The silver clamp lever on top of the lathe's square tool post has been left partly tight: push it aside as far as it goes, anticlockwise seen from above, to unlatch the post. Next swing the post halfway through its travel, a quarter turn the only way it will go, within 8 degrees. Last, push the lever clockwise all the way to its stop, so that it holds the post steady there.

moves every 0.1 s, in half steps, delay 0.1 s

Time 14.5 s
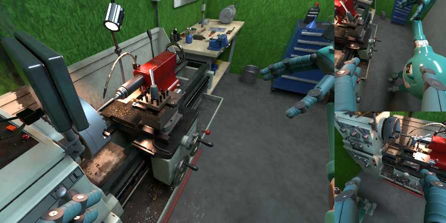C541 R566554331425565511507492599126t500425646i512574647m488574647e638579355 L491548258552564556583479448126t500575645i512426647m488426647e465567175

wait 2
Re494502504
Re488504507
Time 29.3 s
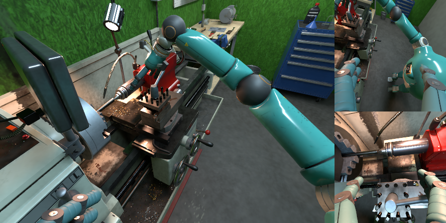C541 R475578392449583520551511586123t500431646i512568647m488573645e563569353 L491548258552564556583478448126t500575645i512426647m488426647e465567175

R522500501496508494500m500498500
R526498502496510496500
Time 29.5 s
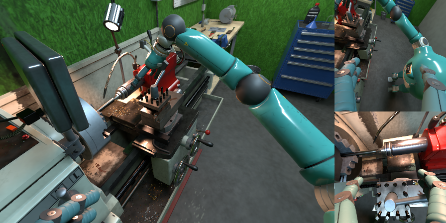C541 R475578392450584520552510585121t500430646i512568647m488569646e563568353 L490549258552564556583478448126t500575645i512426647m488426647e465567175

R524500500496510498500m500502500
Rm500505499
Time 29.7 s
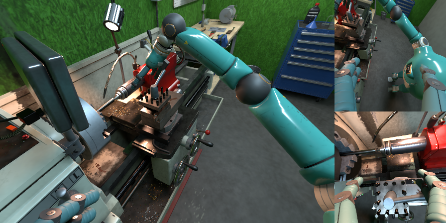C541 R476578393451585520552510585119t500430646i512568647m488564647e563568352 L490549259552564556583478448126t500575645i512426647m488426647e465567175

Rm500507498
Rm500508498
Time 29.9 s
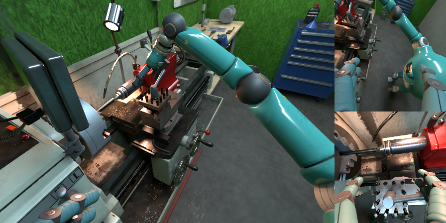C541 R477578392451585520551509585119t500430646i512568647m488564648e563568352 L490549258552564556583478448126t500575645i512426647m488426647e465567175

R514500499m500508497
R502494496498512504500m500509497
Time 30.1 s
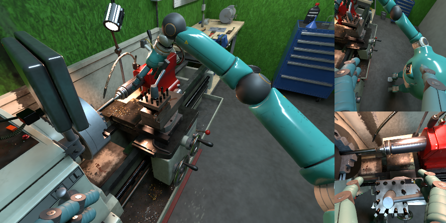C541 R477578392452585520551509586119t500431646i512568647m488565648e562568352 L490549259552564556583478448126t500575645i512426647m488426647e465567175

R494482494499512510500
R500452494503510514500m500508497
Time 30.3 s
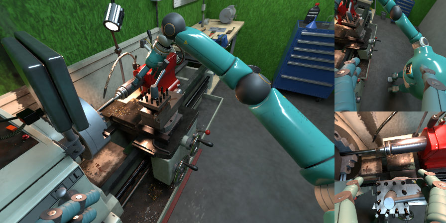C541 R476577392451585520552510585120t500431646i512568647m488568647e562568352 L490549258552564556583478448126t500575645i512426647m488426647e465567175

R516426499503506512500m500504498
R543428491500504502500m500497501
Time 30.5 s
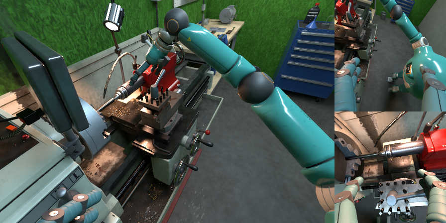C541 R478569392446581523554512583123t500431646i512568647m488573645e564565352 L491548258552564556583479448126t500575645i512426647m488426647e465567175

R569446480495502488500m500495502
R586464471489502479500
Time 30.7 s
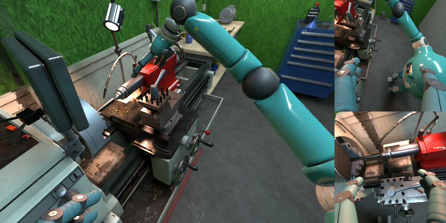C541 R485563390450583522555511583122t500430646i512568647m488571646e567561352 L491548258552564556583478448126t500575645i512426647m488426647e465567175

R590478464488500475500m500497501
R587482461489500477500
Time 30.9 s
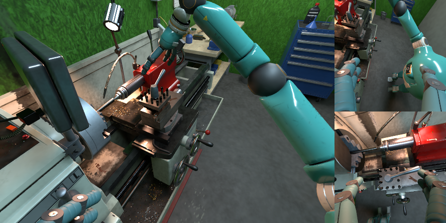C541 R495560386457588519556510582121t500430646i512568647m488569647e571559352 L491548258552564556583478448126t500575645i512426647m488426647e465567175

R579480461491500481500e544480505
R560482468e544476505
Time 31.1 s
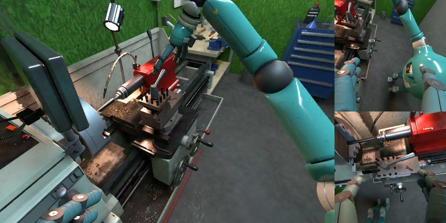C541 R502559383462591517557509582121t500430646i512568647m488568647e573558353 L491548258552564556583478448126t500575645i512426647m488426647e465567175

R541486479496500494500e536484500
R521494491
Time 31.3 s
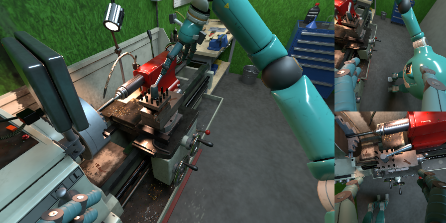C541 R508557380465592516557508582121t500430646i512568647m488568647e578556353 L491548258552564556583478448126t500575645i512426647m488426647e465567175

hold
hold
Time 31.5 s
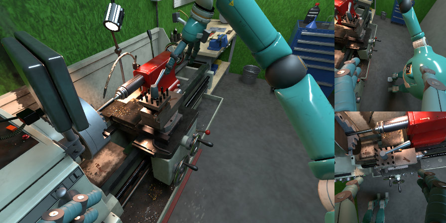C541 R510557379466593515557508582121t500430646i512568647m488568647e580555353 L491548258552564556583478448126t500575645i512426647m488426647e465567175

hold
hold
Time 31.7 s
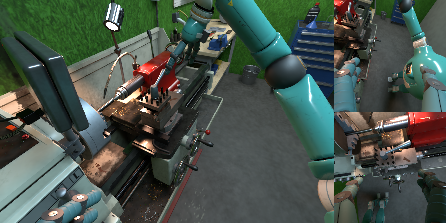C541 R510557379466593515557508582121t500430646i512568647m488568647e580555353 L491548258552564556583478448126t500575645i512426647m488426647e465567175

hold
hold
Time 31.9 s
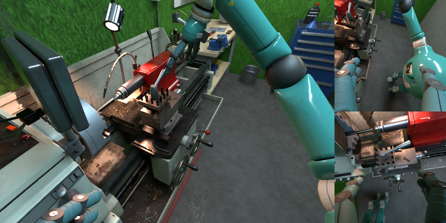C541 R510556379466593515557508582121t500430646i512568647m488568647e580555353 L491548258552564556583478448126t500575645i512426647m488426647e465567175

hold
hold
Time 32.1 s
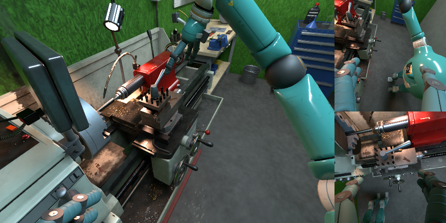C541 R510557379466593515557508582121t500430646i512568647m488568647e580555353 L491548258552564556583478448126t500575645i512426647m488426647e465567175

hold
hold
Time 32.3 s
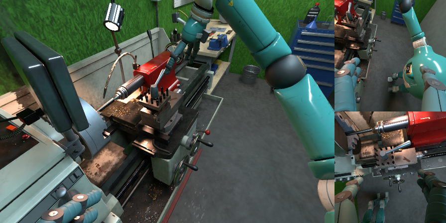C541 R510557379466593515557508582121t500430646i512568647m488568647e580555353 L491548258552564556583478448126t500575645i512426647m488426647e465567175

hold
hold
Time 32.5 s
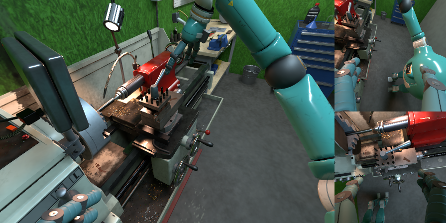C541 R510557379466593515557508582121t500430646i512568647m488568647e580555353 L491548258552564556583478448126t500575645i512426647m488426647e465567175

done
